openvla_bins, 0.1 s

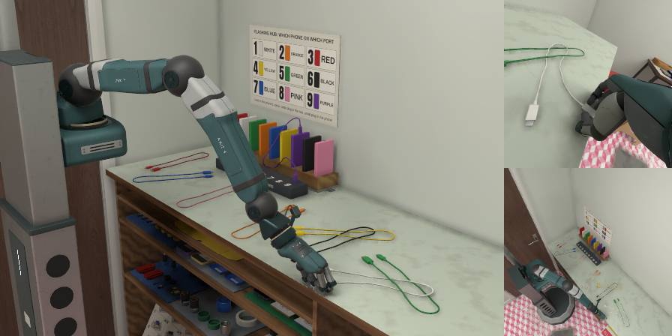R 159 284 1465, 26 85 45, 62 21 -75, 10, tips 18 29 106, 18 65 108, 6 43 74. Base. Camera 732, -1 -95 -32

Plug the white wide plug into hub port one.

128 128 128 128 128 128 8 128 128 128 128 128 128 128 128 128 128 128 128
